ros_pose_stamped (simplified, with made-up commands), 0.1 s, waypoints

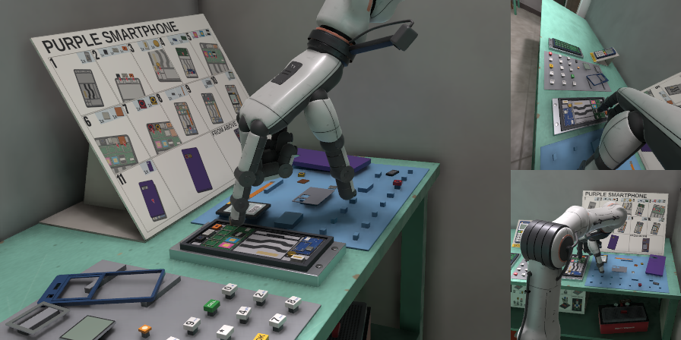R 612 -32 814, -4 -3 -100, 66 75 -5, 96, tips 21 -13 176, 22 146 177, 9 62 105, -14 57 94, -30 55 85. Base. Camera 281 654 1098, 47 -83 -30, -88 -47 -5
pose: {position: {x: 0.6117, y: -0.0324, z: 0.8143}, orientation: {x: -0.353, y: -0.935, z: 0.023, w: 0.013}}
gripper: {position: 0.0957}
thumb: {thumb_x: 0.0213, thumb_y: -0.0130, thumb_z: 0.1758}
index: {index_x: 0.0216, index_y: 0.1461, index_z: 0.1766}
middle: {middle_x: 0.0086, middle_y: 0.0618, middle_z: 0.1053}
ring: {ring_x: -0.0136, ring_y: 0.0566, ring_z: 0.0940}
little: {little_x: -0.0304, little_y: 0.0554, little_z: 0.0848}
base: {forward: 0.0000, left: 0.0000, turn_left: 0.000}

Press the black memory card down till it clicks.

pose: {position: {x: 0.6087, y: -0.0307, z: 0.7998}, orientation: {x: -0.356, y: -0.934, z: 0.023, w: 0.013}}
gripper: {position: 0.0994}
thumb: {thumb_x: 0.0213, thumb_y: -0.0151, thumb_z: 0.1752}
index: {index_x: 0.0216, index_y: 0.1481, index_z: 0.1761}
middle: {middle_x: 0.0086, middle_y: 0.0616, middle_z: 0.1046}
ring: {ring_x: -0.0137, ring_y: 0.0566, ring_z: 0.0940}
little: {little_x: -0.0304, little_y: 0.0557, little_z: 0.0840}
base: {forward: 0.0000, left: 0.0005, turn_left: 0.000}
